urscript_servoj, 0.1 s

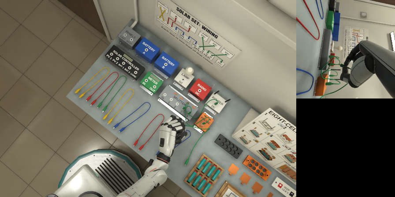R joints 15 16 134 -23 -70 -21, 691 -28 114, 89 -22 -39, 36 87 32, 0, tips 25 53 154, 26 78 156, 9 64 89, -14 61 79, -31 59 72. Torso joints 431. Base. Camera 496 43 1404, 12 11 -99, 72 -70 1
servoj([0.2619, 0.2739, 2.3451, -0.3957, -1.2221, -0.3675])
rq_move(255)
set_thumb([0.025, 0.053, 0.154])
set_index([0.026, 0.078, 0.156])
set_middle([0.009, 0.064, 0.089])
set_ring([-0.014, 0.061, 0.079])
set_little([-0.031, 0.059, 0.072])
set_torso([0.431])
set_base([0.000, 0.000, 0.0000])

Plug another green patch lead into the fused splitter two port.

servoj([0.1259, 0.2781, 2.3225, -0.1918, -1.1181, -0.5969])
set_thumb([0.026, 0.064, 0.149])
set_index([0.028, 0.068, 0.151])
set_middle([0.009, 0.064, 0.088])
set_ring([-0.015, 0.061, 0.079])
set_little([-0.030, 0.059, 0.072])
set_base([0.000, 0.000, 0.0001])
